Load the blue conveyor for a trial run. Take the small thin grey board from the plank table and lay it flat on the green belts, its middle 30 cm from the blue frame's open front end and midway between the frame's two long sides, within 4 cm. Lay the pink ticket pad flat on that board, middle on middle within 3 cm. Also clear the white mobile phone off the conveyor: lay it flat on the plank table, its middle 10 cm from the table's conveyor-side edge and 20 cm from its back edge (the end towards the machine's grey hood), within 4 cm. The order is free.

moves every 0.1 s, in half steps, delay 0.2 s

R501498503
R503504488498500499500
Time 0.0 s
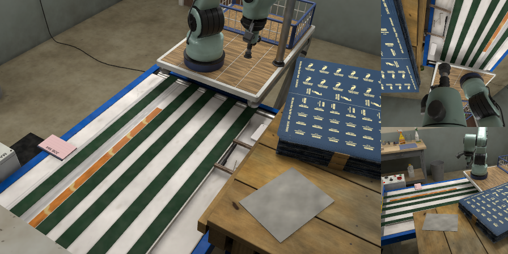C542 R549647496496600496400496506040e526559580

R507510468495502497500
R510518447487506494500
R514524434477510489500
R515526427469512485500
R514526425468512484500
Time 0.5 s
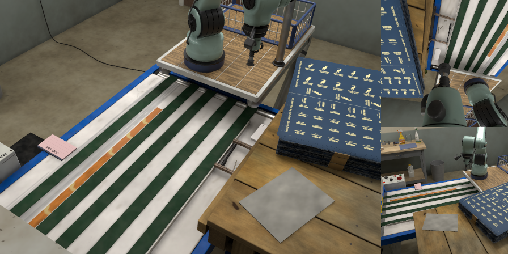C542 R551651485501599487401502510040e529560573

R514528420469512485500
R516528417471514486500
R520530409477516487500
R520534403490516488500
R520536401495516491500
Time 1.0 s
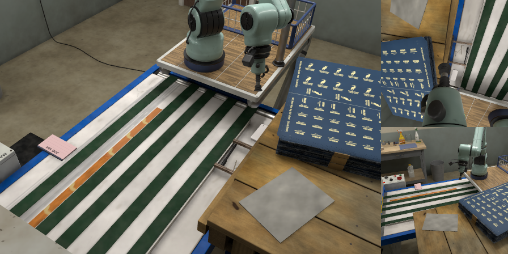C542 R556659462510592462404519521040e535563559

R519534398497516492500
R520534401497518492500
R520536401497518492500e536554417
R520534401497516492500
R520534401497516492500
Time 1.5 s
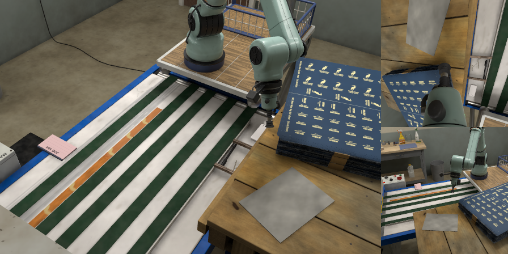C542 R561670434511590459410527535040e544576534

R519534402497516492500
R520532408497514492500
R515526423498512495500
R510518443
R507508468
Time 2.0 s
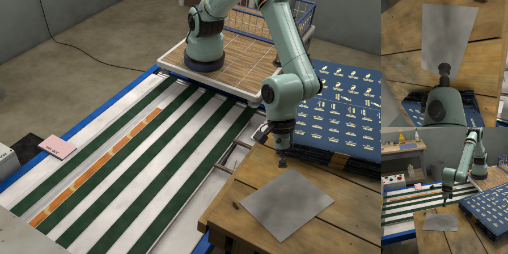C542 R566679408510589456418532547040e549594514

R503502490
hold
hold
hold
hold
hold
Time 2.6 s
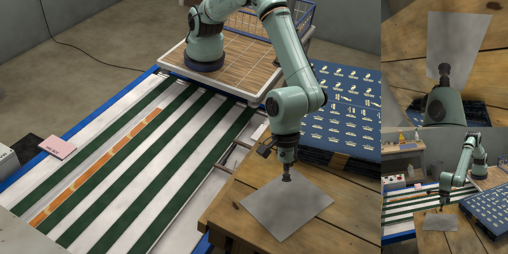C542 R567681404510589456418533547040e549598511

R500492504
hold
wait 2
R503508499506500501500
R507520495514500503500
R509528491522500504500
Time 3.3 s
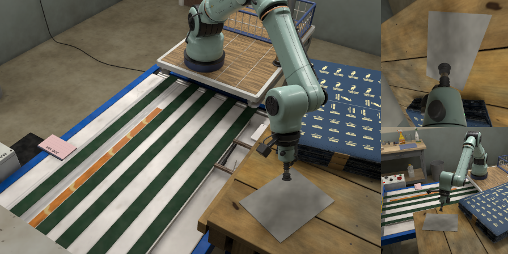C542 R567680404510589456418533547040e549599510

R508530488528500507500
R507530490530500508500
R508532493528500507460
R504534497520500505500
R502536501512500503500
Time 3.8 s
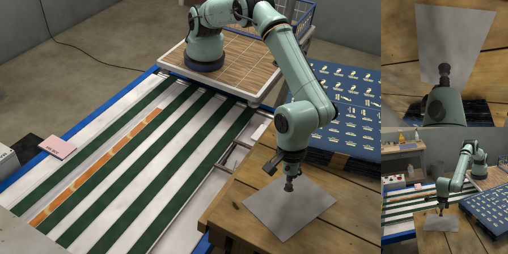C542 R569689401505598479417516553040e550616499

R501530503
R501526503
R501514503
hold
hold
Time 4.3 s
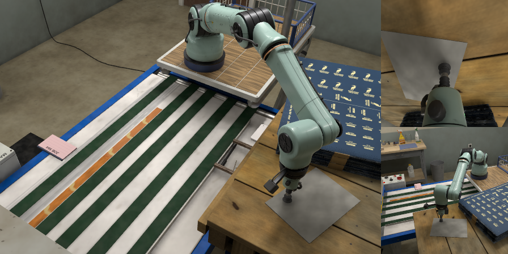C542 R570698400503599486417510554000e550624496

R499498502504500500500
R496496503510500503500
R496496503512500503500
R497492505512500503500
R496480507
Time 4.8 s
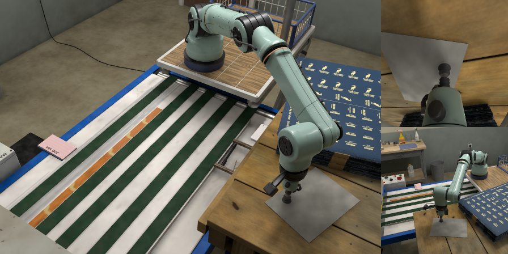C542 R569698400502600492416506555000e550628494

R496464507
R493448505495500497500e499460515
R492442503488500497500e496440522
R491436500478500496500e491422533
R487438498471500495500
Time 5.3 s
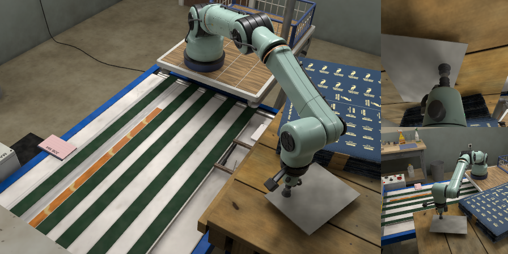C542 R568689401502600493416505555000e550622497

R487438498468500493500
R488440497469500491500
R488440497470500492500
R487444498474500494500
R492452498479500497500
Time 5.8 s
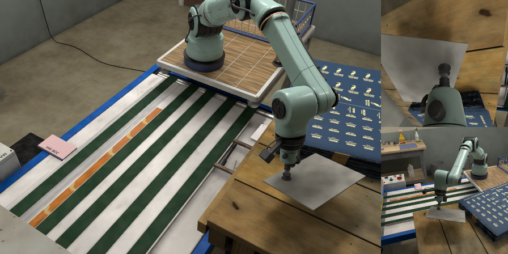C542 R565673400507594467417524551000e547601508

R495462497487500498500
R496478498
hold
hold
hold
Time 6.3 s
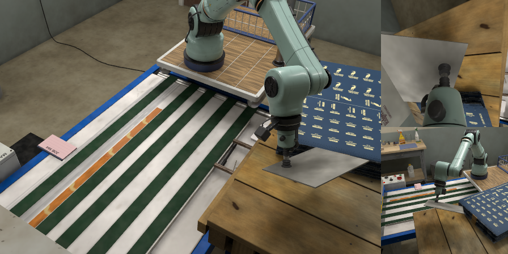C542 R563664400510589455418533547000e545596512

hold
hold
R502500501
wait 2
R502498501
hold
R499498502
R482498514
R460496527
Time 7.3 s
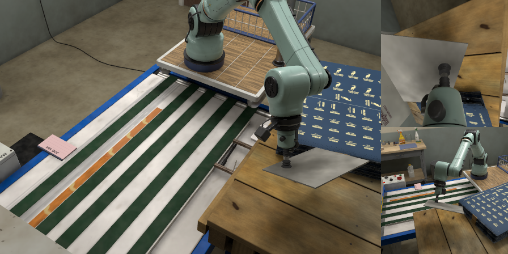C542 R563664400510589455418532547000e545596512

R438494541501500503500
R421492553502498505500
R409492558500496509500e470452543
R409492560501496512500
R410494561503496512500
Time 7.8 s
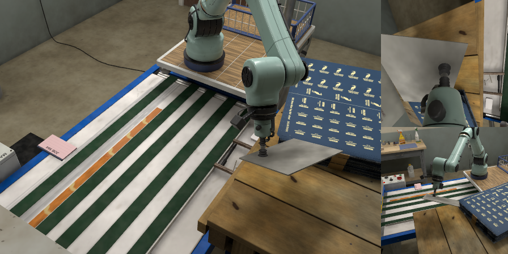C542 R545663411507589455416529546000e537585521

R408496562502496510500
R410502565502496510500
R415510570502496510500
R422518573502494510500
R426526575502494510500
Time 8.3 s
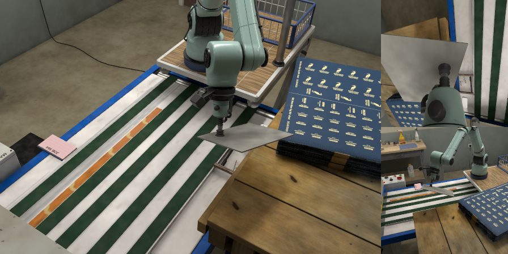C542 R520663428499590457412520543000e528575533

R434536577505496509500
R439544579505496509500e490486524
R447550581503494508500e495490520
R456558581503494508500
R463564580504494506500
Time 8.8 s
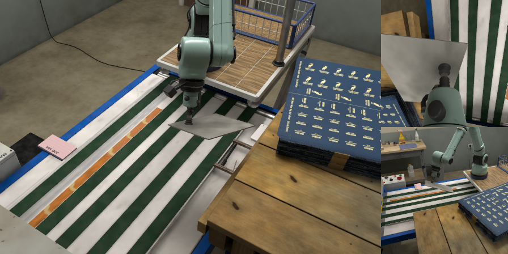C542 R502674450494591459408511538000e524570541

R468568580504494506500
R470570581504496506500
R472570580504496506500
R472570580504494506500
R472570580505494507500
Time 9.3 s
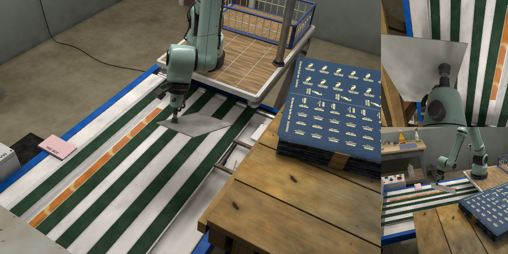C542 R492693472490592461406504534000e523571538

R474570581505496507500
R475570579508496506500
R476564573518494500500
R477560569528494493500
R482556565533496492500
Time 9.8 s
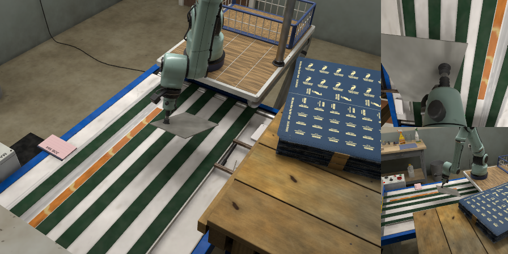C542 R485713493488594469404497529000e522579526

R487556563534496490500
R493562570530494488500
R498568577526494488500
R505570576518496491500
R509566569509498495500e480570441
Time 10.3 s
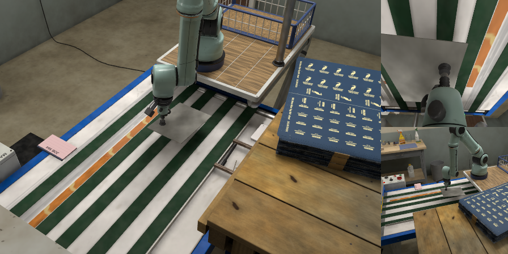C542 R482730512498600496403499523000e506589516

R509556549e487566449
R509544527
R508536515
R505528509e515542469
R503516504
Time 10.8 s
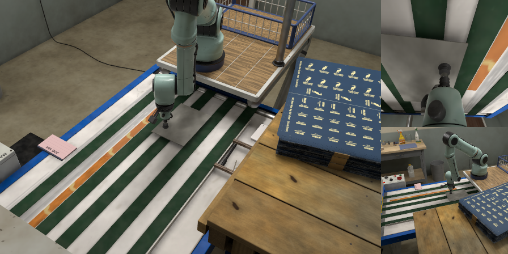C542 R484745523500600500402500522000e504606503

R503508504500498500500
hold
hold
R501506503500498500530
R502504501
R502502501
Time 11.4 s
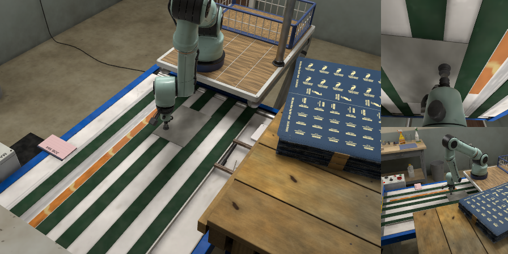C542 R484747523500600500402500522000e505608501

hold
R501496503
R502494501
R497482496
R492466489500502500500
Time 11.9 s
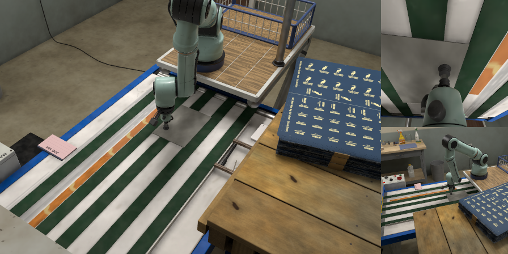C542 R484747523500600500402500521040e505608501

R478446485499506502500e474434554
R466432483497512501500e465422572
R451434483494520504500e468432571
R439446484489528508500
R438466485480528513500
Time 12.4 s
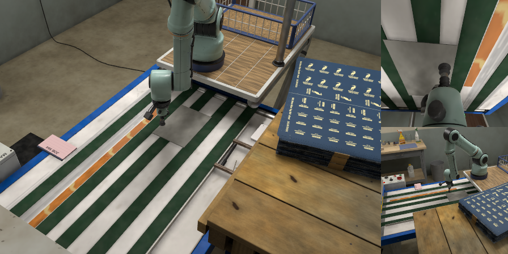C542 R478734519499600499404500528040e499591516

R442482487476522517500
R444490486475518519500
R440496486475518519500
R429500486476522517500
R418500482480526515500
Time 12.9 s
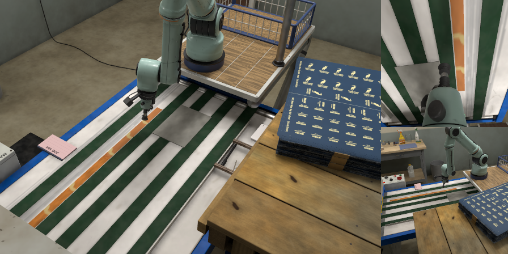C542 R461728515484597481413495549040e498591516

R407500481486530506500
R400498478489530499500e447516508
R395498478492532498500e443516512
R395498478492532498500e438514519
R395500478492532498500
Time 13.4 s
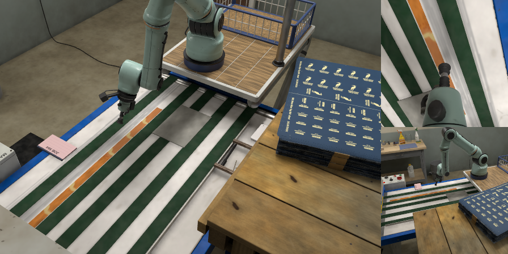C542 R433728508471592474431499573040e486596516

R397500479492530498500
R397498479490530497500
R395498478490532497500
R400498478490528497500
R407498481492524498500
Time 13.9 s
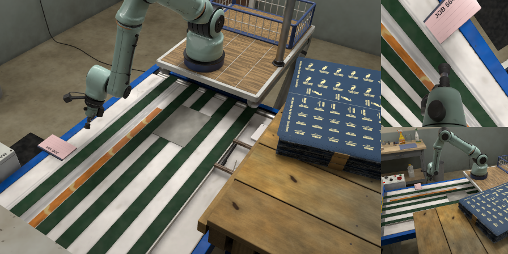C542 R407729503466591475453506588040e468602522

R425496486494516499500
R450498489
R476496495
hold
hold
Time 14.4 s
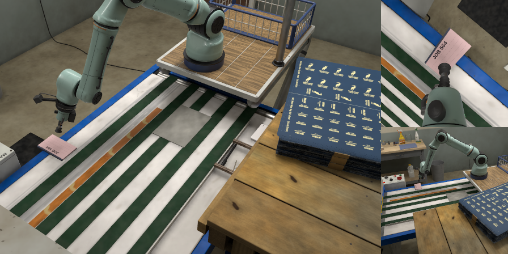C542 R386729498464590476467512594040e457608527

hold
R502498501
R502500501501502498500
R501510498503502495500
R497520496507500490500
R496528494512498484500
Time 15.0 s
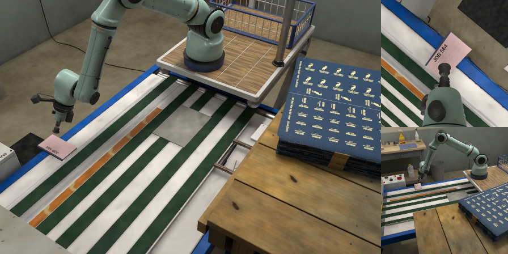C542 R386729498465591477468512594040e456609528

R496530494516500477500
R497530496517500475500e448540533
R496528498514500476460e455544525
R499530497511500483500e468542511
R501532498
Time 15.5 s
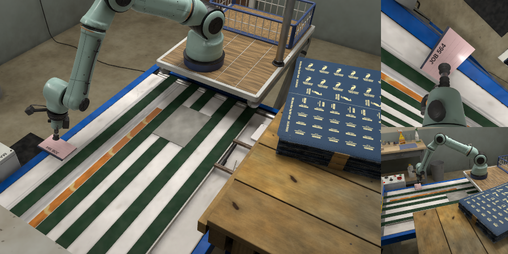C542 R385738496482598489469505595040e444618535

R503532499501500498500
R502526501
R502514501
hold
R504504502
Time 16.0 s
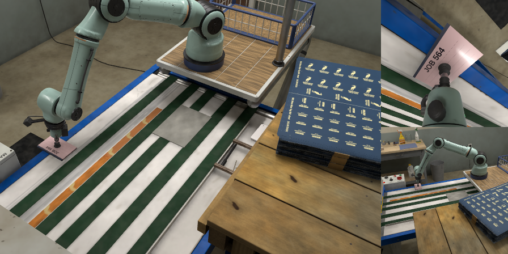C542 R384746496488599492469504595000e441625534

hold
R504500502
R504488502
R504472502
R505456503496500505500
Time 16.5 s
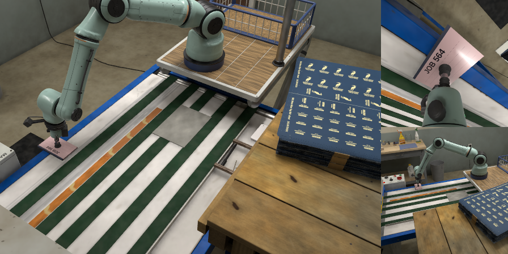C542 R384745496488599492469504595000e441624535

R510452503492500512500
R513452502489500519500
R513454504485500522500
R513456504484500523500
R513458504485500522500
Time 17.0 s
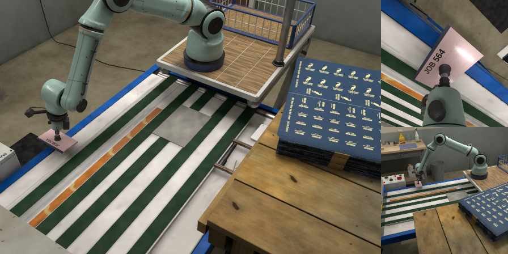C542 R386735496479597486469507595000e450612533

R512462503489500517500
R509470504493500510500
R505482503496500505500
hold
hold
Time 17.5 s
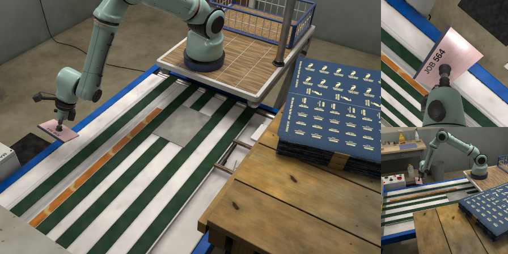C542 R389725498465590476467512594000e460604528

R522498504
R548498510
R574498516500500500500
R591498522499500497500
R601498525498500495500
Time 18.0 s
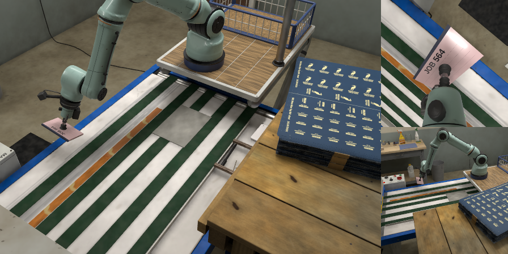C542 R396725499465590475467513594000e466601525

R606500525498500495500
R608500526498498495500e549474491
R608498526498498495500e546474496
R606498525498498495500
R606500525498500495500
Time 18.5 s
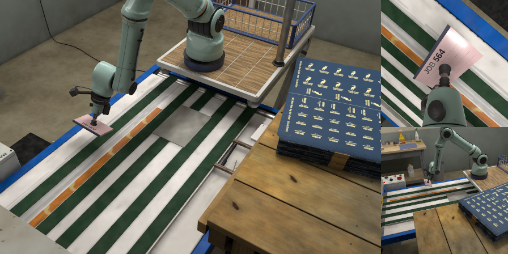C542 R424725506469591473467516593000e481594522

R606500525499500493500
R606500525503498490500
R600498524511498483500
R594498521520500477500
R586498520526500475500
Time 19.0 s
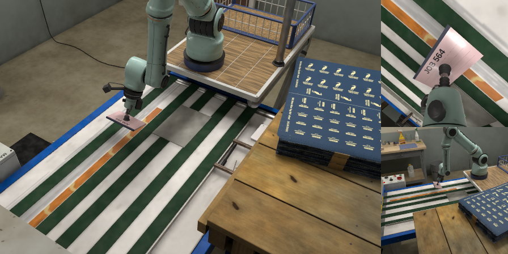C542 R453725512476593474468518593000e494589520

R582500518526500475500
R586500520524500478500
R595502524520500485500
R601512529512500493500e552508476
R596526536503500499500e535524464
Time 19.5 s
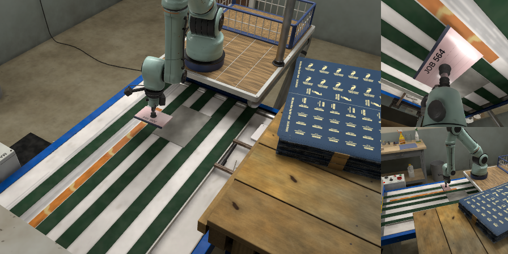C542 R477726518496600495470503595000e502585522

R580546541e494546453
R562558541499500502500e445568449
R538558527e432572453
R516550512
R505540504
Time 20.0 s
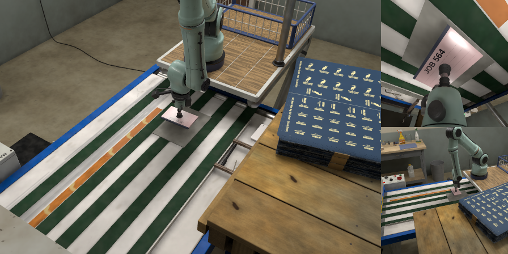C542 R499737528496600498470501595000e499598509

R501530503
R499516502
R500506500
hold
hold
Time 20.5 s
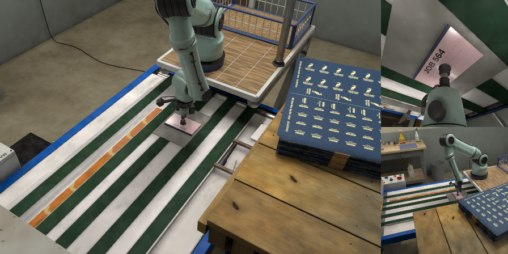C542 R500745529496600498470501595000e494606505

R500502500500500500530
R500500500
hold
R500498500
R500496500
R500492500
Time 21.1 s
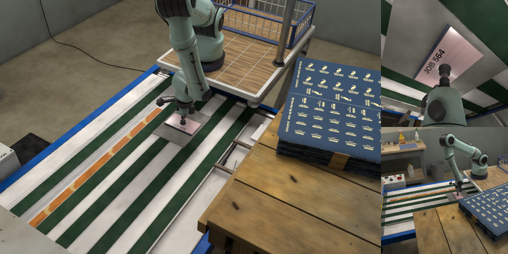C542 R500745529496600498470501595040e495606505

R498482495
R498466490
R505444485501500498500
R518426482502500496500
R537424474502500496500
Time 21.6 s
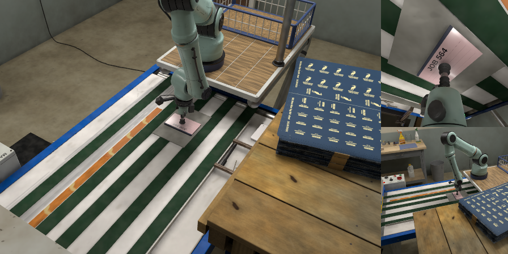C542 R500739527496600498470501595040e501597510

R553434464504500497500
R552452465504500497500
R539468475
R519484489
hold
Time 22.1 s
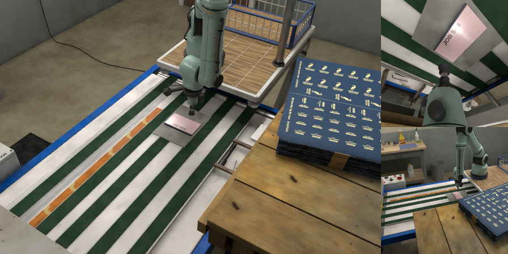C542 R511722518500600500470500596040e529582523

hold
hold
hold
hold
R499498502
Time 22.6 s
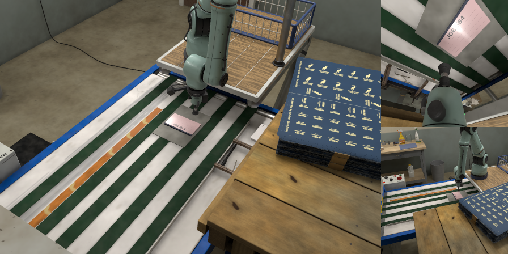C542 R512722518500600500470500595040e530581523

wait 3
R502500501500498500500
R511500496500490500500
R526502488500476500500
R544504479497460501500
R566506470496446500500
R590508466494438499500
